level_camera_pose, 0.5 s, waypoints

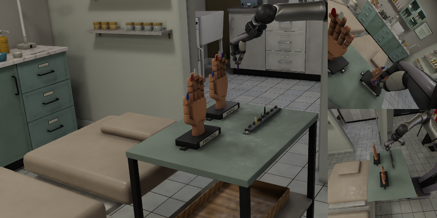R 244 355 1563, -4 100 3, -78 -5 63, 0, tips 13 35 105, 15 45 105, 6 38 52, -8 35 48. Base. Camera 1468, -3 31 95, 100 8 0
R561589641496600503422495563000t500500500i500500500m500500500r500500500 B500500500

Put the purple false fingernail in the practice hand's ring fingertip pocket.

R530577619493600506428491569000t502510497i501491497r500499500
